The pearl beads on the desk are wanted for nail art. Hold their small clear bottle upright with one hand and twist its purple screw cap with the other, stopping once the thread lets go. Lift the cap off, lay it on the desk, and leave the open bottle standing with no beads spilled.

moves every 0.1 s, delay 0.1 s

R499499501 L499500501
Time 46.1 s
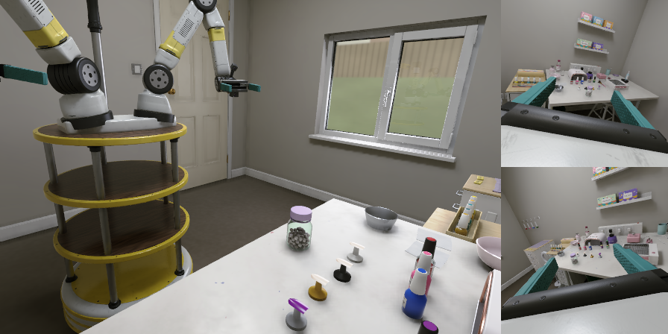C516 R390498382597512478478500402110e327417445 L492500527540507408408503461110e442411584

R503500502500500501500 L501502497
R508502503500500502500 L503505490
R514504504501500504500 L506508482501501500500
R520505505501500506500 L508512475502502501500
R527507507501500507500 L511516468502502501500
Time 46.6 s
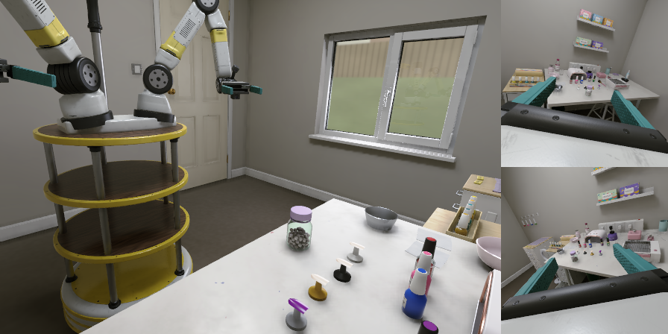C516 R397500383596518479478500402110e330415447 L495504519538509408407503462110e447413583

R532509509501500508500 L513520461502502501500
R535510510502500510500 L514522457503503501500
R535509509502500510500 L515522457503503501500
R535510510502500510500 L514523457503502501500
R535511510502500510500 L514523456503502501500
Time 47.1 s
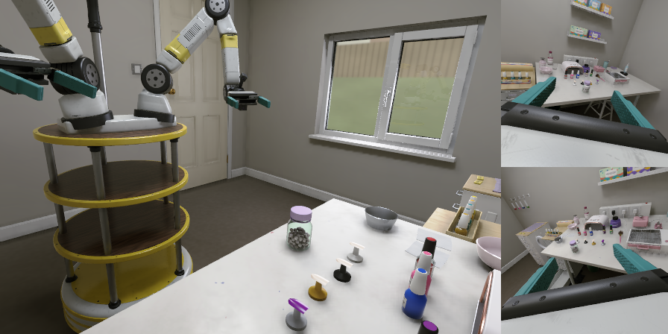C516 R416506386591535480478501402110e338411450 L502516495533514406406503467110e462422574

R534510509501500510500 L514523456503503501500
R534510509501500510500 L515523457503503501500
R534510509502501510500 L514523457503502501500
R534511509502501510500 L514523457503502502500
R534511510501500510500 L514523457503502502500
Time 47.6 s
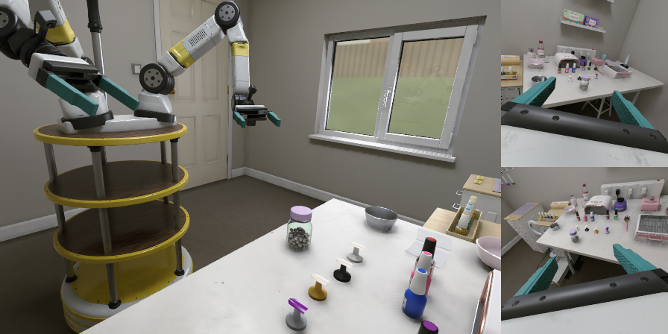C516 R436513390583553481478501403110e347411452 L509530470527519406404502473110e474434561

R534511509501500510500 L514523457503502501500
R534512509502500509500 L514524457503502501500
R533512509502500509500 L513525458503503501500
R533512509501500510500 L513525458503503501500
R533512509501500510500 L513525458503502501500
